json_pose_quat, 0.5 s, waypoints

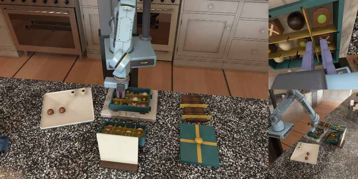R 584 -46 57, -1 0 -100, -27 -96 0, 13. Base. Camera 1369 -103 761, -75 11 -65, 14 99 0
{"arm": {"position": [0.584, -0.046, 0.057], "rotation": [0.001, 0.991, -0.134, -0.006], "gripper": 0.013}, "base": [0.000, 0.000, 0.000]}

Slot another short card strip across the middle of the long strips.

{"arm": {"position": [0.585, -0.045, 0.067], "rotation": [0.001, 0.991, -0.134, -0.005]}}
